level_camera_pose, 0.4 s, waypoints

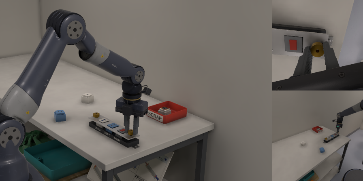R 2 714 1543, 1 100 0, 90 -1 -44, 24. Base. Camera 772, 1 34 94, 100 -3 0
R500678636501600500590499456024 B500500500

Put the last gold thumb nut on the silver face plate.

R500679636500600499526499404000
